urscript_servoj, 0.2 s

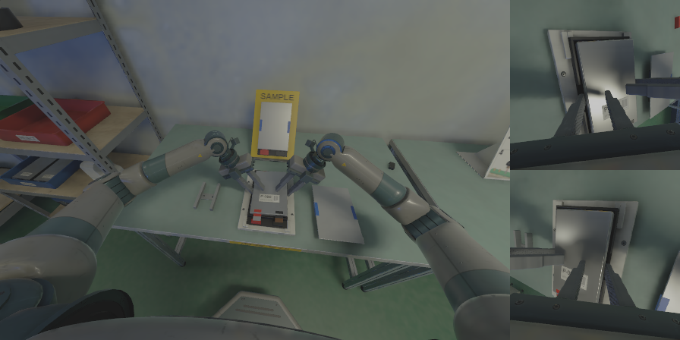R joints 50 31 -53 109 -106 89 64, 552 -58 56, -3 43 -90, -2 -90 -43, 41. L joints 53 36 -60 109 -101 76 63, 551 54 51, -2 -52 -85, 2 -85 52, 42. Torso joints 749. Base. Camera 136 10 623, 67 8 -74, 12 -99 0
servoj([0.8741, 0.5355, -0.9293, 1.8988, -1.8550, 1.5567, 1.1203]) # right
rq_move(173) # right
servoj([0.9211, 0.6244, -1.0545, 1.9011, -1.7690, 1.3304, 1.0974]) # left
rq_move(171) # left
set_torso([0.749])
set_base([0.000, 0.000, 0.0000])

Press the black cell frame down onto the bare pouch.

servoj([0.8713, 0.5229, -0.9261, 1.8856, -1.8529, 1.5387, 1.1132]) # right
rq_move(176) # right
servoj([0.9149, 0.6230, -1.0457, 1.8899, -1.7576, 1.3110, 1.0778]) # left
rq_move(175) # left
set_base([0.000, 0.000, 0.0002])
